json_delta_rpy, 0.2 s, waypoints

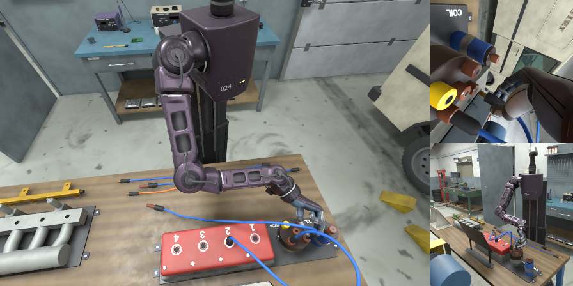R 551 7 181, 81 -42 -41, 43 90 -5, 12, tips 13 24 105, 19 49 106, 5 49 104, -8 36 47, -18 35 43. Base. Camera 534 -325 803, -54 33 -77, 53 85 -1

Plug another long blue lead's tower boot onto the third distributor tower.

{"arm": {"position": {"x": 0.5, "y": 1.1, "z": -8.1}, "rotation": {"roll": -2.9, "pitch": -0.1, "yaw": 0.0}, "grip": 0.00, "thumb": {"thumb_x": 0.0, "thumb_y": 20.1, "thumb_z": -7.0}, "index": {"index_x": -1.7, "index_y": -11.2, "index_z": -4.1}, "middle": {"middle_x": -0.5, "middle_y": -6.7, "middle_z": -3.2}, "ring": {"ring_x": -0.1, "ring_y": -0.7, "ring_z": 0.7}, "little": {"little_x": 0.3, "little_y": 0.0, "little_z": -0.1}}, "base": {"forward": 0.0, "left": 0.2, "turn_left": 0.0}}
